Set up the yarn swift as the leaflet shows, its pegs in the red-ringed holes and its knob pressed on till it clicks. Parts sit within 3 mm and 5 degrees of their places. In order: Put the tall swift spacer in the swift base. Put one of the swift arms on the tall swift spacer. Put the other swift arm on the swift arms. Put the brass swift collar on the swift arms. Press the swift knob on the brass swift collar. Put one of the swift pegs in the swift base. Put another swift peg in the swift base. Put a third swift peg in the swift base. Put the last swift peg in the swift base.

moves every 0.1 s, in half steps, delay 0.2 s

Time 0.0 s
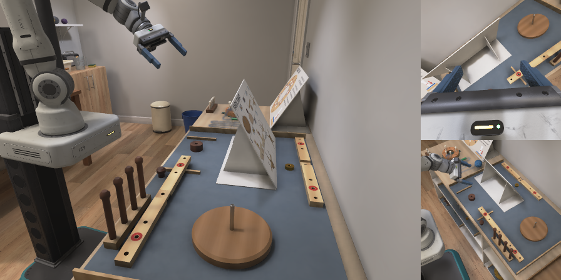C523 R469527475568562461436524427110e349450476

hold
B504500502
B513500508
B524500517
B534501527
R504502501 B542501535
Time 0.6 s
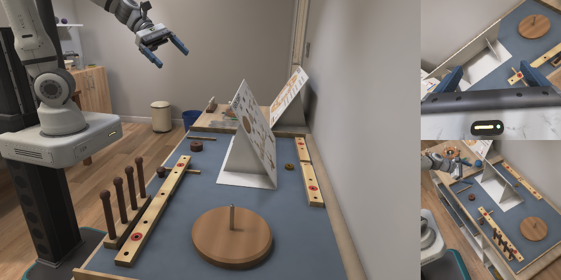C523 R472527474568562462437524427110e351450475

B545501539
B543501540
B537501538
B527502532
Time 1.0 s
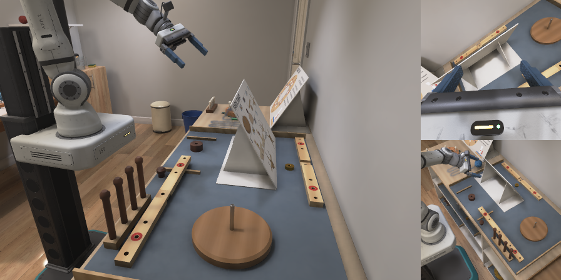C523 R490527477570562466441524423110e367450471

B515502522
hold
R496498499
hold
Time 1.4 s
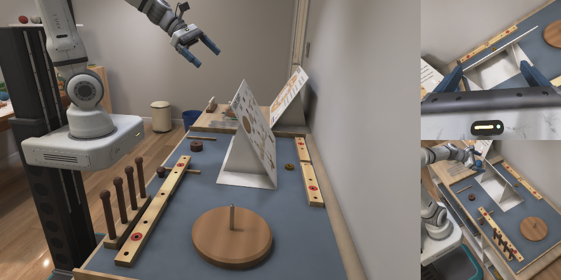C523 R500527481572562470446524419110e379450467

hold
hold
hold
hold
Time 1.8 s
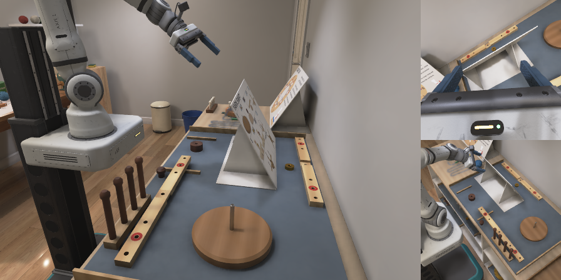C523 R499527481572562471446524419110e379450467

hold
R517506502499498507500 B500500500
R534514505496498516500
R561524508495498523500
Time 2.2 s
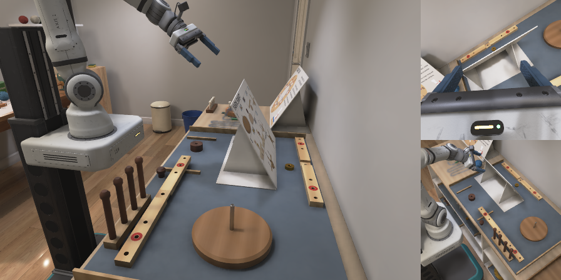C523 R499527481572563471446524419110e379450467

R577530509494498527500
R582530509495498528500
R578528510494498527486
R558520505495498523500
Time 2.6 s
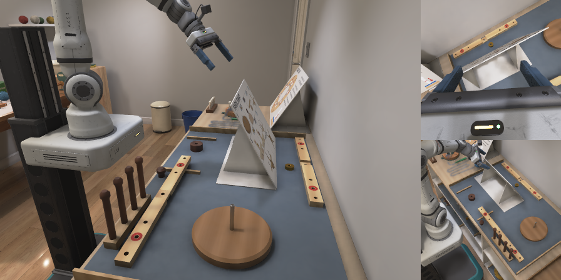C523 R513532483561573469444511418110e395448473

R537514505498498517500
R516506501
R504500501499500501500
hold
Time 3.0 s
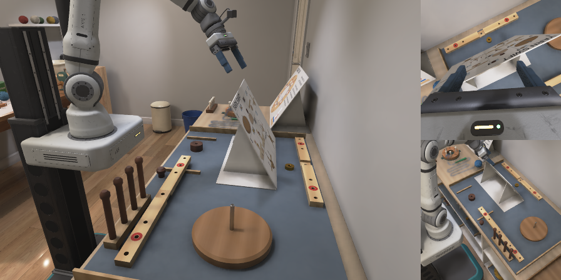C523 R524537484549581468444500417096e413450479

hold
R499500499
hold
hold
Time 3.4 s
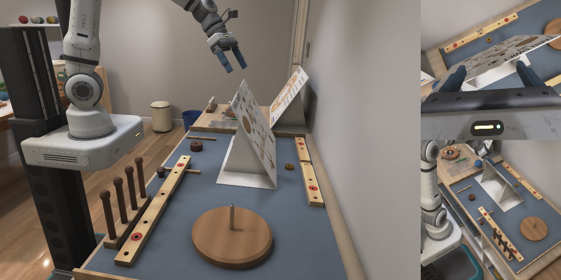C523 R524537484549581467444500417096e414451479

hold
R486518506499502499500
R469540512498504496500
R455560521497506494500
R446572526496506493500
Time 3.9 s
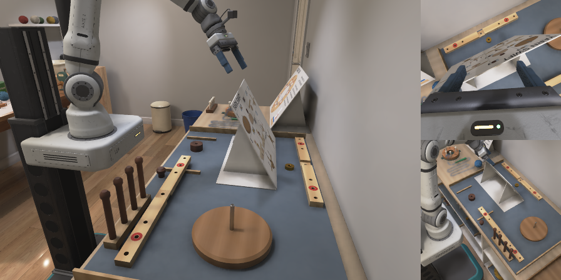C523 R523538484549581467444500417096e414450479

R439582527494506495500
R434584529496506496493
R436584530497506494500
R437586529497506494487
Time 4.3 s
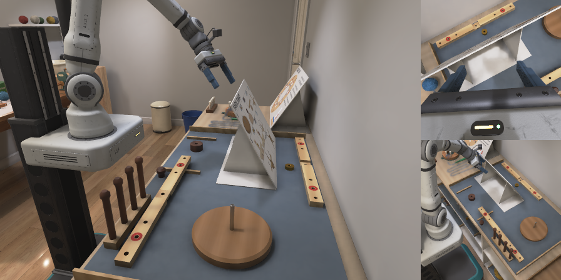C523 R512553489551577462440500420096e414451482

R439588527496506496500
R440590526497506497493
R443592523497506497500
R447592521496506496500
